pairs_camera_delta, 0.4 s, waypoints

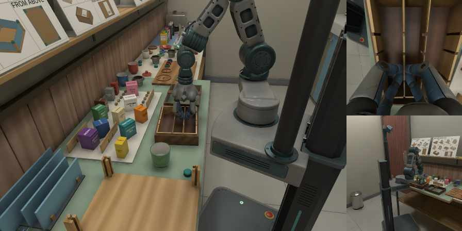R 49 0 1038, 1 85 52, -64 -40 66, 9, tips 0 -14 156, 13 0 157, 0 13 157, -14 0 157. Base. Camera 600, -2 -84 -54

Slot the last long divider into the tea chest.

position x=+0 y=-2 z=-1 rotation rx=+0.4 ry=+0.2 rz=-0.2 grip=+7 thumb thumb_x=+0 thumb_y=-4 thumb_z=+0 index index_x=+3 index_y=+0 index_z=+0 middle middle_x=+0 middle_y=+3 middle_z=+0 ring ring_x=-3 ring_y=+0 ring_z=+0 | base forward=+0 left=+0 turn_left=+0.0
